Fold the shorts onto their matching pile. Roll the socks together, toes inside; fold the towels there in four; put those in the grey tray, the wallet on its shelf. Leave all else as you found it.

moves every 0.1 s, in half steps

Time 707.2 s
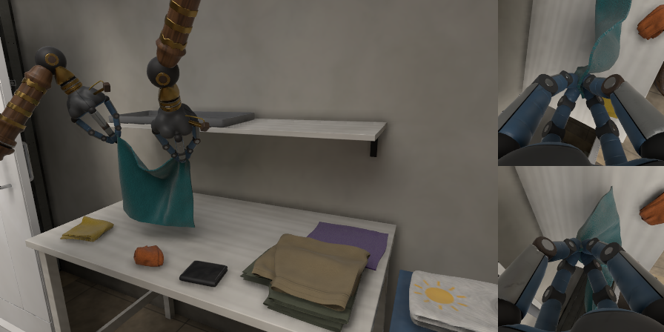C515 R448554504501588547404514475004t500487680i510501681m500511683r490496681e485407424 L385542528543586526549502413002t500510680i512497680m501488680r489502682e299557465

R498476492488492486500e454454529 L497514495507512510500
R501476493488492486500e457458525 L497516495506510511500
R501478493489492488500e468470517 L496516497505508509500
R499480494490494490500e482484509 L496512497504508507500
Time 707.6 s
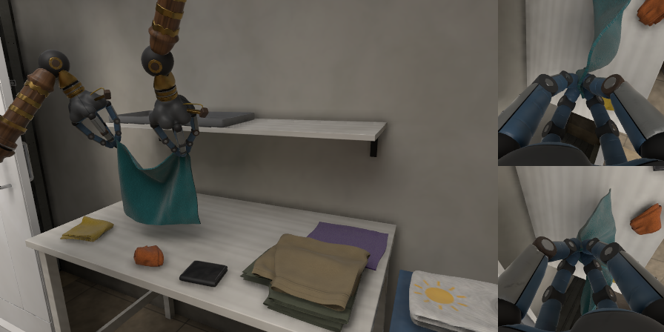C515 R448549503507591540408521468004t500487680i510502681m500511683r490496681e477398428 L385546527539588527541510409002t500510680i512497680m501488680r489502682e299558464

R499484494491496491500e490492507 L498508496503506505500
R498490496494496494500e494498506 L498506496504504503500
R498496496e496500505
R498498496e497500504
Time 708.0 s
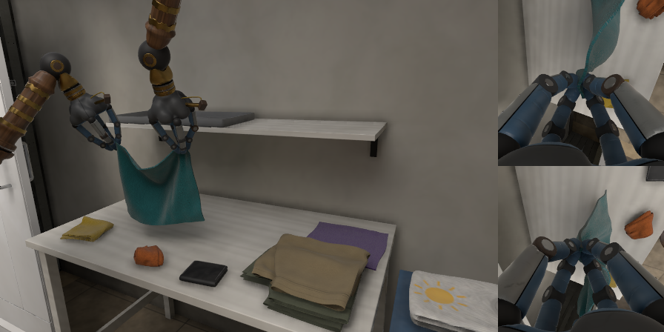C515 R448547502510593536410524464004t500487680i510502681m500511683r490496681e476397428 L384548527537589528538513408002t500510680i512496680m501488680r489502682e299558463

Re498502505
hold
hold
hold
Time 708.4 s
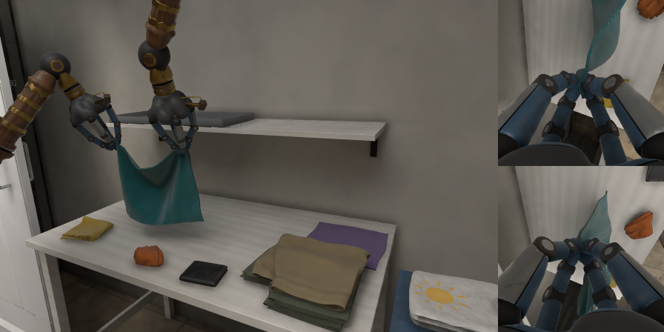C515 R448547502510593536410524465004t500487680i510502681m500511683r490496681e476396428 L384547527537589528538513408002t500510680i512496680m501488680r489502682e299558463

L499498498500502500500
hold
hold
hold
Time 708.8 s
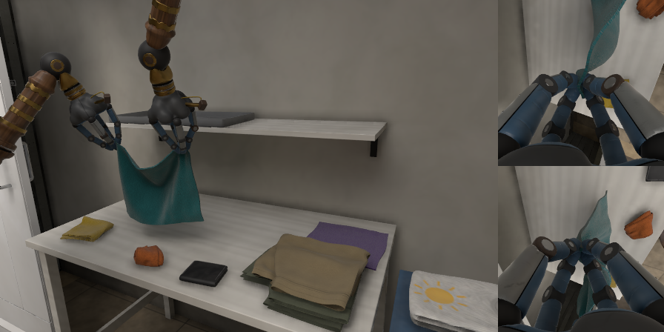C515 R448547502510593536410524465004t500487680i510502681m500511683r490496681e476396428 L385547527537589527537513408002t500510680i512496680m501488680r489502682e299558463

hold
hold
hold
hold
hold
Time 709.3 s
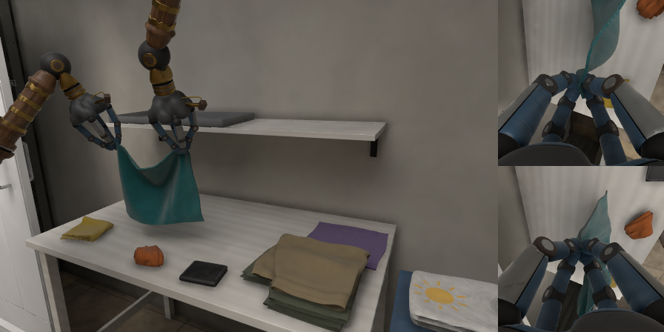C515 R448547502510593536410524465004t500487680i510502681m500511683r490496681e476396428 L385547527537589527537513408002t500510680i512496680m501488680r489502682e299558463

hold
R501504497e509514500 L497504499
R503508496e521524493 L497510499
R504514495e526530493 L496514497
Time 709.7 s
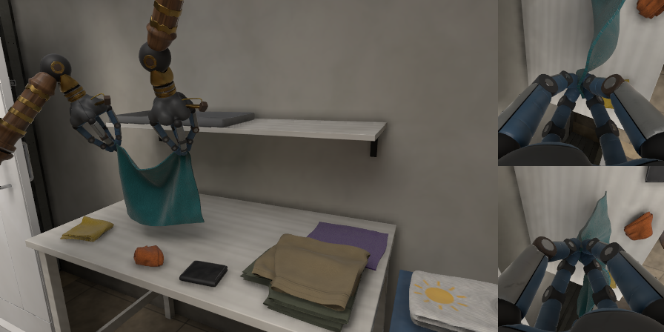C515 R449549502510593536410524465004t500487680i510502681m500511683r490496681e478399427 L384549527537589527537512408002t500510680i512496680m501488680r489502682e299559462

R506518494499498503500e526534493 L498518496498500501500
R508522494e526536493 L499522498
R508522494501498502500e527536490 L497522499
R506520494501498502500e527538488 L495520498
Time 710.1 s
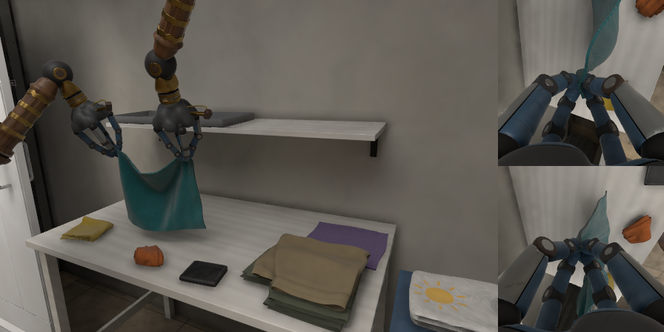C515 R451554501508593536410522463004t500487680i510502681m500511683r490496681e484406424 L384554527537589526537512408002t500510680i512496680m501488680r489502682e298560458

R505520493499500503500e527538488 L495520498
R508520494499500503500e524536490 L497520499499500503500
R508522494e525534487 L497520499
R506522494501498502500e523538488 L497520499
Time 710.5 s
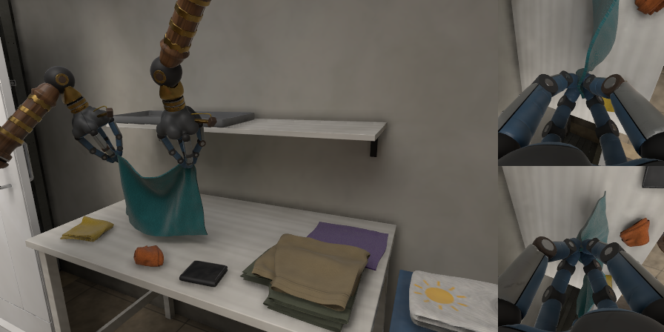C515 R453559500506593535409520463004t500487680i510502681m500511683r490496681e490414421 L384559527536590526537512408002t500510680i512496680m501488680r489502682e298561455

R506520494e522536486 L495522498
R508520494501500502500e518536488 L496522497
R506520494500500504500e519536485 L496520497500500500500
R506518494e519536485 L496516500498500501500
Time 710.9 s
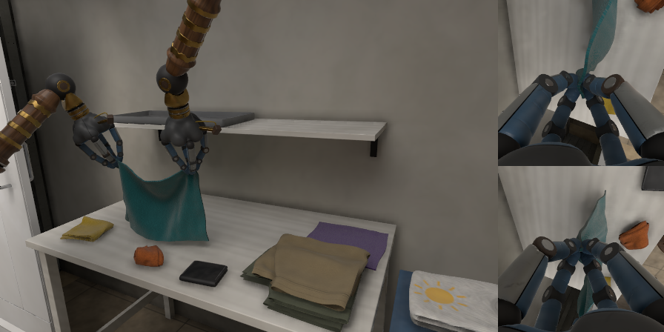C515 R455564499504594535409518462004t500487680i510502681m500511683r490496681e495421417 L384564527536590525537511408002t500510680i512496680m501488680r489502682e298562451

R504516495e518534486 L496516500
R503512496e514530488 L497512499
R501506497e510524490 L497508499
R499502498500498500500e506514494
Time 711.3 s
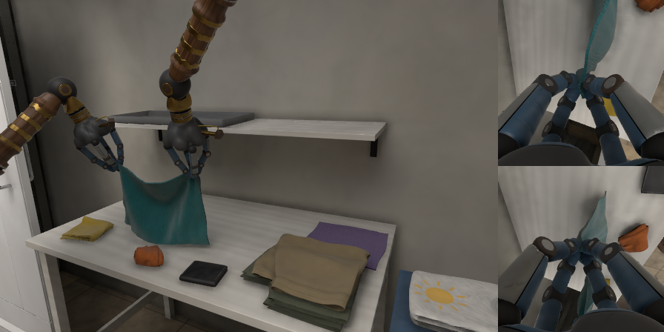C515 R456566498504594535409518462004t500487680i510502681m500511683r490496681e498428414 L384566527535590525537511408002t500510680i512496680m501488680r489502682e298562449

Re501506502
hold
hold
hold
hold
